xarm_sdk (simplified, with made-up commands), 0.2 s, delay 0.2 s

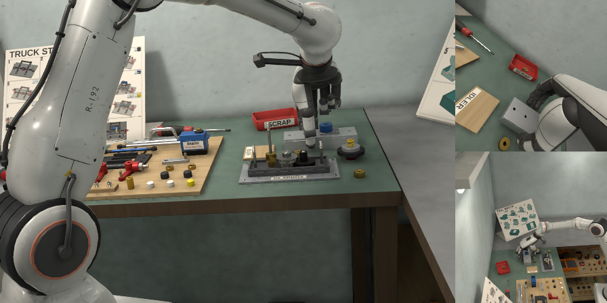R 701 -231 33, 3 0 -100, 98 20 3, 70, tips 21 21 177, 34 112 178, 9 112 178, -14 57 94, -30 55 85. Base. Camera -377 -433 400, 88 33 -34, 31 -94 -11
arm.set_servo_cartesian([701.3, -230.6, 32.9, 178.6, 0.4, 101.7])
arm.set_gripper_position(438)
arm.move_thumb(21.2, 20.7, 176.7)
arm.move_index(33.8, 112.0, 178.0)
arm.move_middle(8.6, 112.4, 178.2)
arm.move_ring(-13.8, 56.9, 93.9)
arm.move_little(-30.4, 55.4, 84.8)
base.move(0.0, 0.0, 0.0)

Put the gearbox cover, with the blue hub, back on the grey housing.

arm.set_servo_cartesian([701.3, -230.7, 28.9, 178.5, 0.4, 101.7])
arm.set_gripper_position(396)
arm.move_thumb(21.2, 24.7, 176.7)
arm.move_index(33.8, 108.1, 178.0)
arm.move_middle(8.6, 108.4, 178.2)
arm.move_ring(-13.9, 56.8, 93.1)
arm.move_little(-30.1, 55.4, 85.0)
base.move(0.0, 0.2, 0.0)
